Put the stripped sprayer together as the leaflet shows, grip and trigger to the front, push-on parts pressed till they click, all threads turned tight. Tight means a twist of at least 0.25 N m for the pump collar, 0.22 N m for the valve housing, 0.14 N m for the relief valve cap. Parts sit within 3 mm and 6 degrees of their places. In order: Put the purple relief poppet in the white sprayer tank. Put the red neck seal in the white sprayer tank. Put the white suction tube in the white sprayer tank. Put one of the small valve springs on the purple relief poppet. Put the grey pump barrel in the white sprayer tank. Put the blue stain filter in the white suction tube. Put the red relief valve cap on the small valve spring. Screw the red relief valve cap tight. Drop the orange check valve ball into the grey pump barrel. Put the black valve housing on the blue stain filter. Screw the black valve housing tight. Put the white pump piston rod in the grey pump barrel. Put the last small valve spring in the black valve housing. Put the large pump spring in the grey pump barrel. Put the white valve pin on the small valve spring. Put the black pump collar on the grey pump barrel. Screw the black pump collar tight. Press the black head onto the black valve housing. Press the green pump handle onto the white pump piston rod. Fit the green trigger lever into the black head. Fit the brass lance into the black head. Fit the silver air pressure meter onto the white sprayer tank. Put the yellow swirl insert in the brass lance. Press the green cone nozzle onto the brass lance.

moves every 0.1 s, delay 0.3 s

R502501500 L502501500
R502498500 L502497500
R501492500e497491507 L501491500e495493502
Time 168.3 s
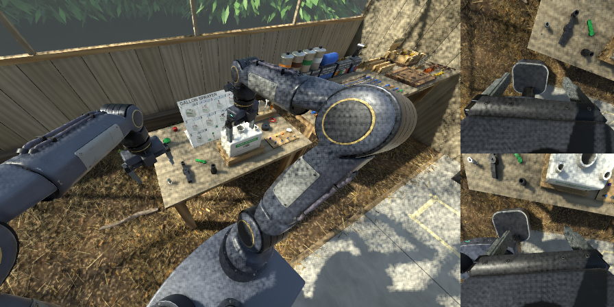C550 R508605359500600500574500568110e548536290 L432618323500600500574500567110e433542246 E458550

R501485500e497482507 L501484500e495484502
R502483500e496480507 L502483500e495482503
R503488500e496486507 L502488499e495488503
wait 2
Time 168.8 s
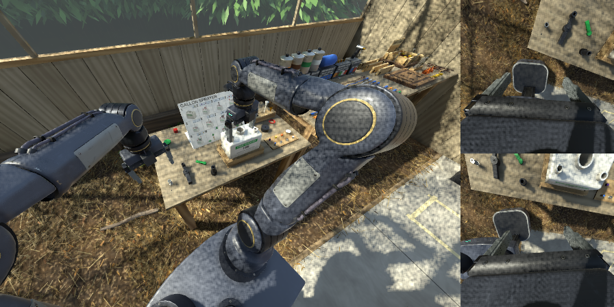C550 R508605359500600500574500568110e548538290 L432618323500600500574500567110e433543246 E458550

hold
hold
hold
B500499500
B501495499
B502487497
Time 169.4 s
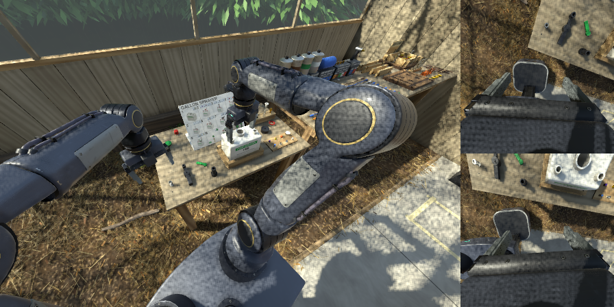C550 R508605359500600500574500568110e548536290 L432618323500600500574500567110e433542246 E458550

B504478494
B505470492
B507462490
L502500500 B507455488
B508449486
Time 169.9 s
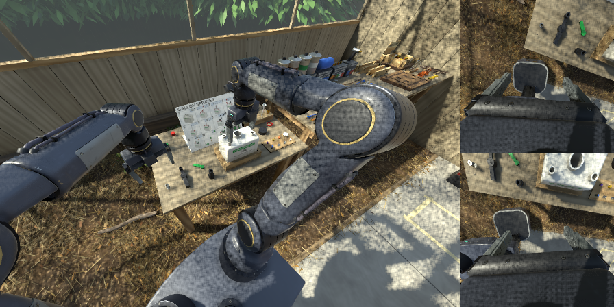C550 R509605360500600500574500568110e547536290 L432618324500600500574500567110e433542246 E458550

B508445485
B509439484
B510433483
B511432482
B512429481
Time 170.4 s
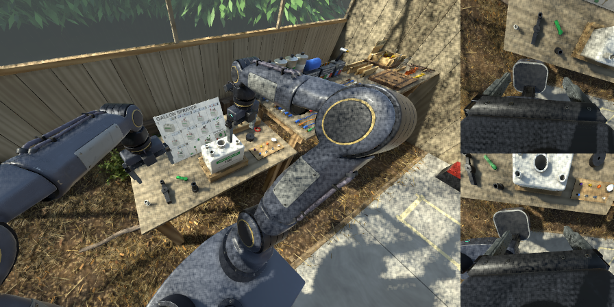C550 R508605360500600500574500568110e545536288 L432618323500600500574500567110e431542244 E458550

B511427481
B510427483
B510429482
B511433482
B511436483
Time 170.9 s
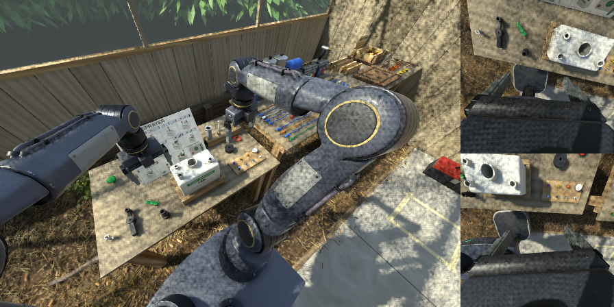C551 R506606356500600499574501567110e540536281 L429618320500600499574501567110e425541235 E458550

B510438484
B509444486
B508450487
B508455488
B507463490
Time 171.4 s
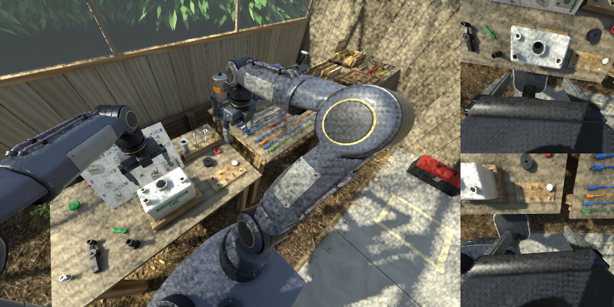C550 R505605359500600500574500568110e541536288 L428618322500600500574500567110e426541242 E458550

B506471492
B504478494
B502487496
hold
hold
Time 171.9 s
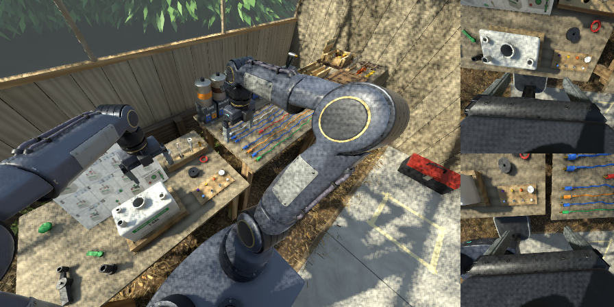C550 R504605359500600500574500568110e542536291 L428618323500600500574500567110e427542245 E458550

hold
hold
hold
hold
hold
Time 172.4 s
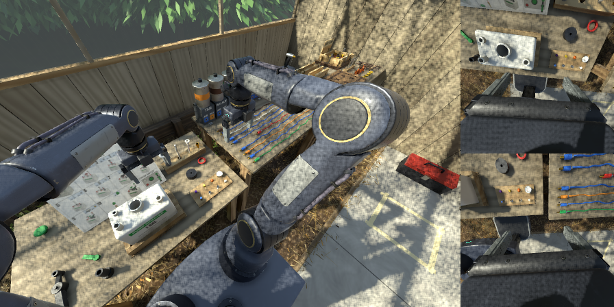C550 R505605360500600500574500568110e543536292 L428618324500600500574500567110e428542247 E458550

hold
E510500
E535499
E569498
E601497
E619497
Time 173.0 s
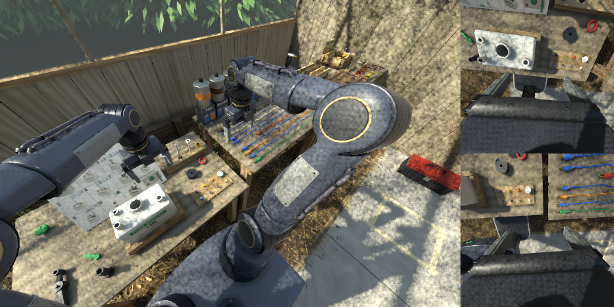C550 R507605360500600500575500566110e544536291 L430618325500600500575500566110e428542248 E459550

E621497
E603498
E571499
hold
hold
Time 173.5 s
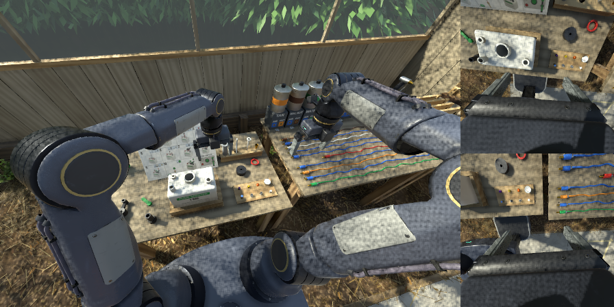C549 R573606336500600500598500519110e570536258 L489618345500600500598500519110e448542280 E489549

hold
hold
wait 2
R487517505500500500460 L476506499
R475535510500500500460 L453513499
R469544513500500500460 L441517500
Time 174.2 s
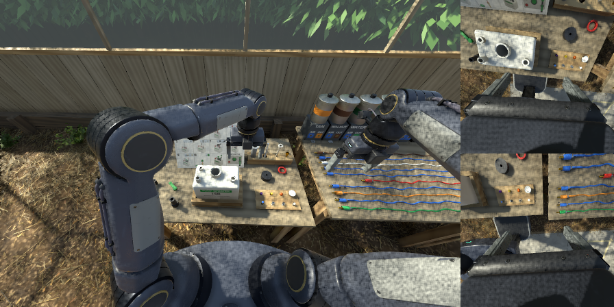C549 R592606320500600500600500500110e574536244 L511618345500600500600500500110e459542288 E500549

R470544513500501500460 L442517499
R471543512501501500460 L445516498
R470543512501501500463 L443516498
R471542513 L444516498
R471543513 L443517499
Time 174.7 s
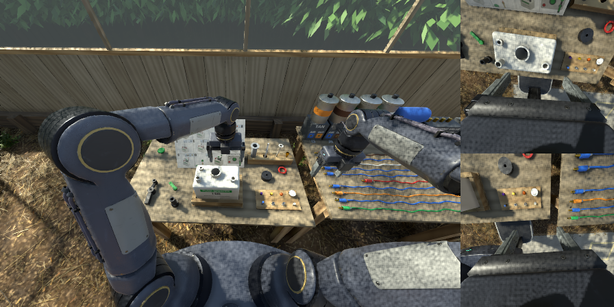C549 R581622325500600499600500500073e576537252 L490625345500600500600500500110e447539284 E500549

R471542512 L444516499
R471542512 L444516499
R471542513500501500500 L445516499
R471543513 L445516499
R471543513 L444516499
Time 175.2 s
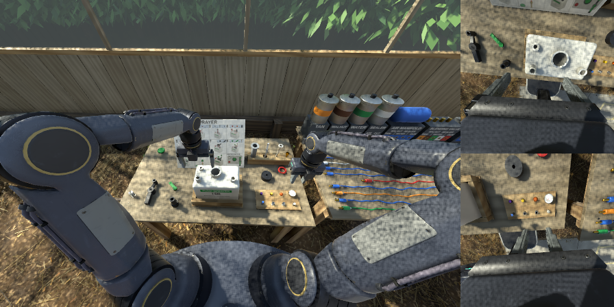C549 R566646332500600500600500499036e578540270 L460634344500600500600500500110e433539280 E500549

R471544513 L443517498
R472542512501501500500 L445516498
R472542512 L443517498
R476535510 L445516499
R482527508 L444516499
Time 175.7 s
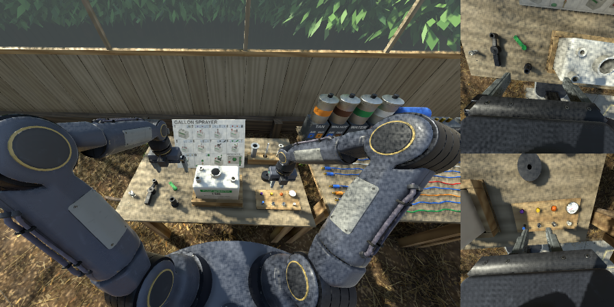C549 R551669339500600499600500498036e572550295 L431643344501600500600499500110e425540279 E500549

R490515504 L444516499
R496506501 L448515499
L469509499
L489503499
hold
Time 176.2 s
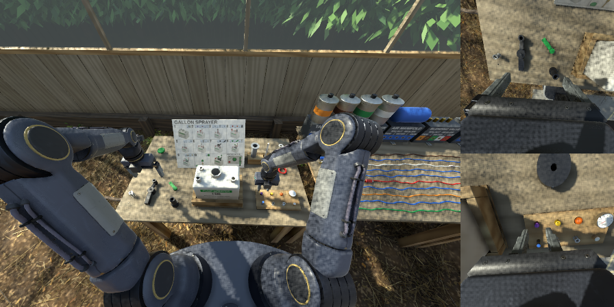C549 R540686344500600499600500497036e563560310 L401652343501600500600499500110e417545284 E500549

hold
L501499499
hold
hold
hold
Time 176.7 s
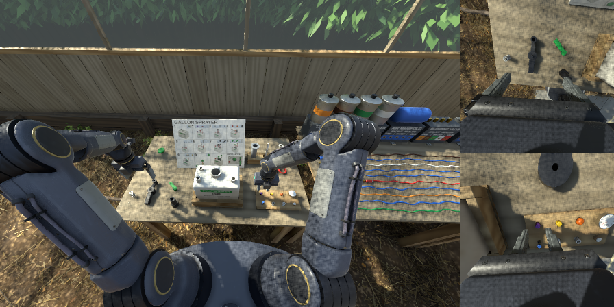C549 R539686344500600500600500497036e562561311 L392655343500600500600500500110e414548286 E500549

hold
R501499499 L501498499
hold
hold
R500499499
hold
hold
L501499499
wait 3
R501509499
R501518498
R501522498
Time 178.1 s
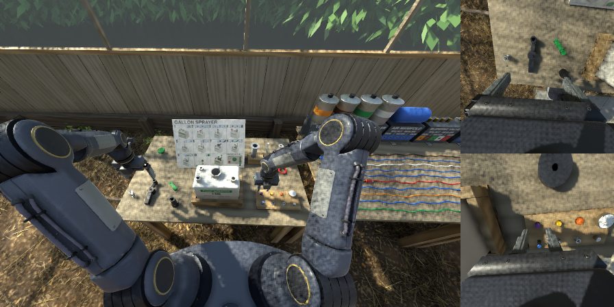C549 R539686344500600500600500497036e562560311 L393655343500600500600500500110e414547285 E500549

R501520499
R501515499
R501510499
hold
hold
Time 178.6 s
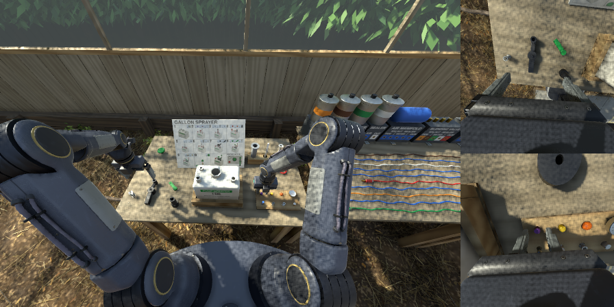C549 R540695344500600500600500497036e560566315 L393655343500600500600500500110e414547285 E500549

hold
R500499499500500500474
hold
hold
hold
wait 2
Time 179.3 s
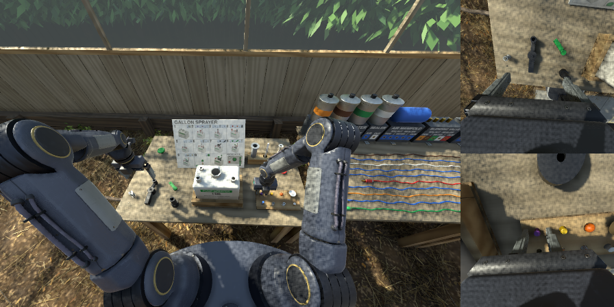C549 R540697344500600500600500497036e560567317 L393655343500600500600500500110e414547285 E500549

hold
R501500499501500500497
R501500499501500500497
R501500499500500500497
R500500500500500500497
R499494500500500500497
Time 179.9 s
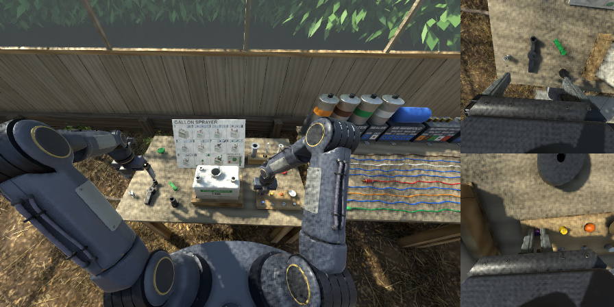C549 R540697344500600500600500497013e559567317 L393655343500600500600500500110e414547285 E500549

R496483499500500500497
R490469499500500500497e505482485
R482457499500500500497
R477451499500500500497
R473449499500500500497
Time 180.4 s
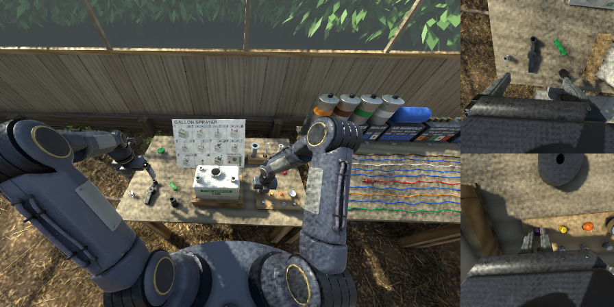C549 R539694344500600500600500497013e560565315 L393655343500600500600500500110e414547285 E500549

R472452499500500500497
R470452500500500500497
R469452500500500500497
R469453499500500500497
R465458499500500501497
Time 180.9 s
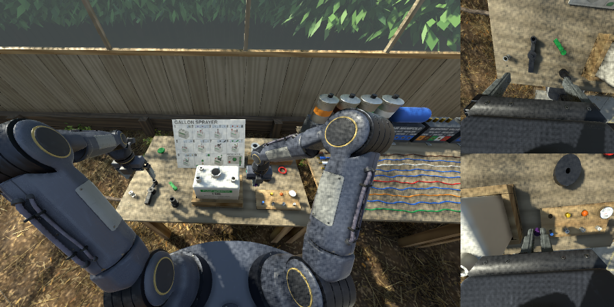C549 R527670344500600500600500497013e559552303 L393655343500600500600500500110e414547286 E500549

R459469499500500501497
R451479499500500500497
R447489499500500500505
R444495499
R445497500e466513514
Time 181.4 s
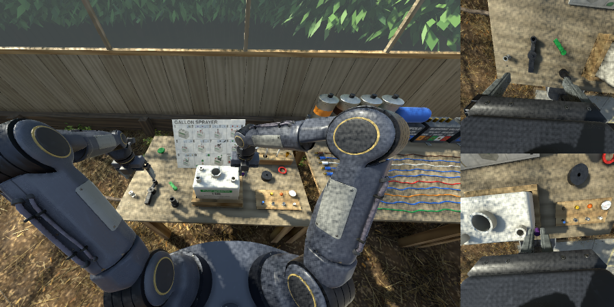C549 R508647344500600501600500497013e553546296 L393655343500600500600500500110e414547286 E500549

R445496499e465515513
R445496499
R449499499
R457503499
R471504499
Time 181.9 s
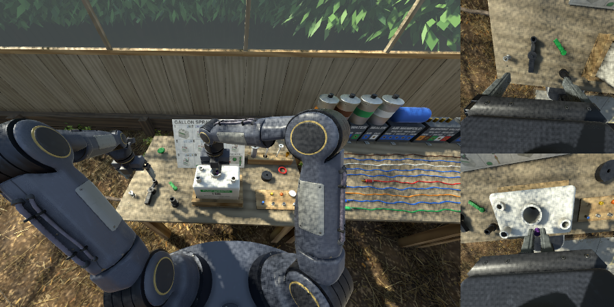C549 R479644344500600500600500497012e536551301 L393655343500600500600500500110e414547285 E500549

R487502499
R497500500
R500500500
hold
hold
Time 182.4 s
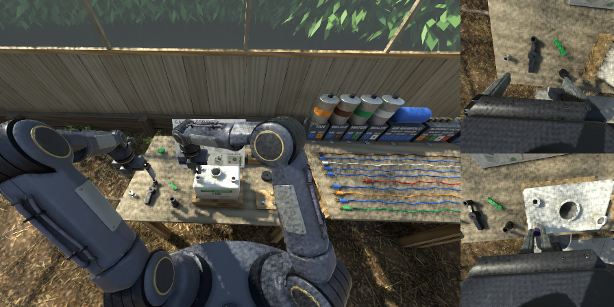C549 R460645344500600501600500497012e522557304 L393655343500600500600500500110e415547285 E500549

hold
hold
R502502496
R502505492
R501506491
R501506492
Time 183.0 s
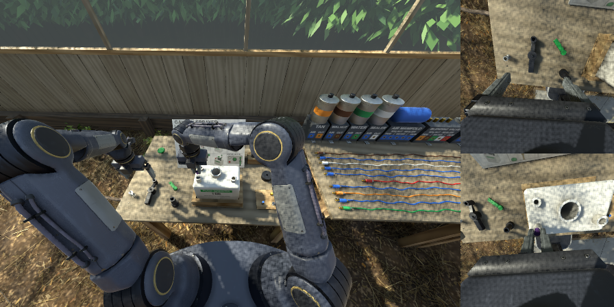C549 R460645344500600501600500497012e521557304 L393655343500600500600500500110e414547285 E500549

R501505494
R501503497
R501503499
R501504499
R501504499
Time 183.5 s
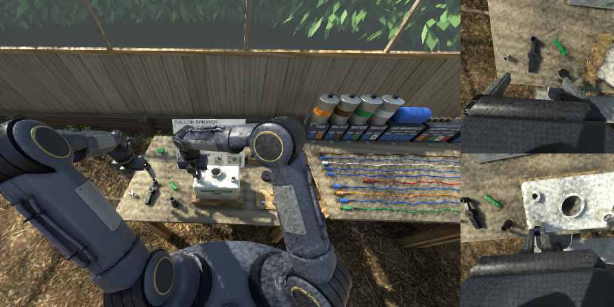C549 R460648340500600501600500497012e521557303 L393655343500600500600500500110e414547285 E500549

R501503499
hold
hold
hold
R501501499
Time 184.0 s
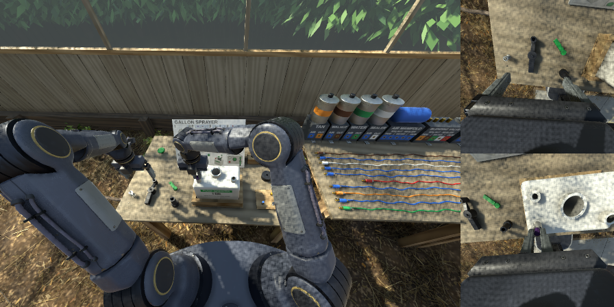C549 R460650340500600501600500497012e521557304 L393655343500600500600500500110e414547285 E500549

R501502499500500500512
hold
hold
hold
hold
hold
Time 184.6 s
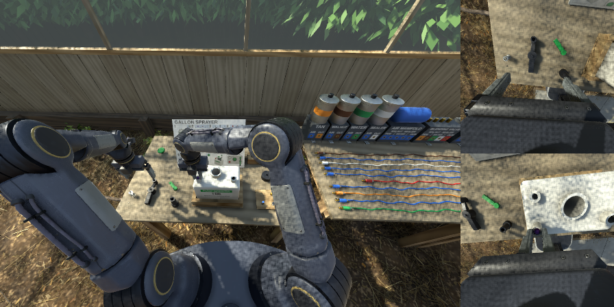C549 R460651340500600500600500497024e521558304 L393655343500600500600500500110e414547285 E500549

hold
R518488506500500500540
R535478512500500500540
R549482517500500500540
R554494518500500500540
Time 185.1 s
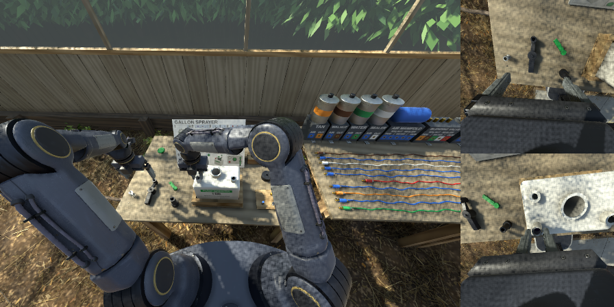C549 R461651341500600500600500497024e521558304 L393655343500600500600500500110e414547285 E500549

R556502520500500500533
R556503520
R556504519
R556506519e532502504
R555509519
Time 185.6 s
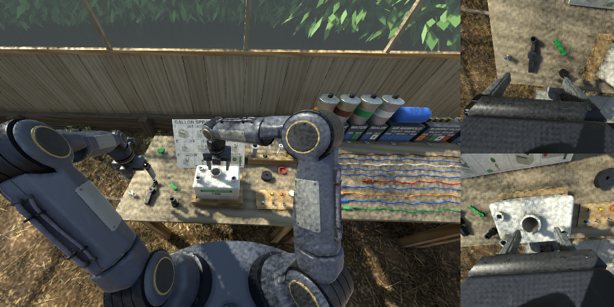C549 R486646350500600501600500497073e537552303 L393655343500600500600500500110e414547285 E500549

R555510520
R553514518
R552517518
R549522517
R549527517
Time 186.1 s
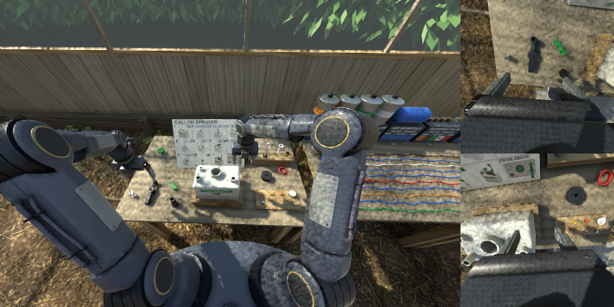C549 R515650361500600500600500497073e553553305 L393655343500600500600500500110e414547285 E500549

R547529516
R547531516
R546530517
R547531516
R546530516
